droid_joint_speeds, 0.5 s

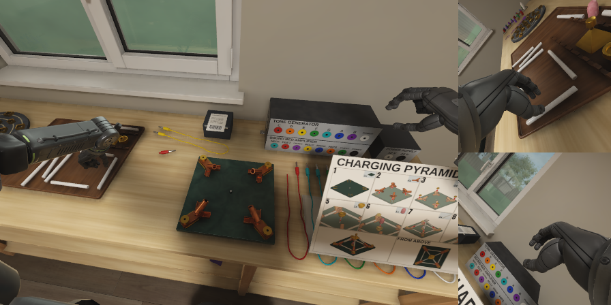R joints 86 92 -81 126 64 -19 30, 511 -288 371, 58 27 -76, 69 32 64, 28, tips 13 19 105, 20 59 105, 5 60 105, -8 34 55, -18 33 50. L joints 81 58 -113 70 59 -74 120, 513 535 61, 0 0 -100, 7 -100 0, 20, tips 12 -23 104, 20 -55 105, 5 -56 105, -8 -34 55, -18 -33 50. Torso joints 741. Base. Head 8 48. Camera 131 11 629, 66 9 -74, 14 -99 0

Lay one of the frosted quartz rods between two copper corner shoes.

[0.00, 0.00, 0.00, 0.00, -0.01, 0.01, 0.01, 0.65, 0.000, 0.000, 0.000, 0.000, 0.000, 0.000, 0.000, 0.000, 0.000, 0.000, 0.000, 0.000, 0.000, 0.000, 0.000, -0.14, -0.13, -0.07, -0.20, 0.04, 0.18, 0.05, 0.76, 0.001, -0.004, 0.001, 0.000, 0.003, 0.000, 0.000, 0.002, 0.000, 0.000, 0.000, 0.000, 0.000, 0.000, 0.000, 0.002, 0.000, 0.000, 0.000, 0.00, 0.00]
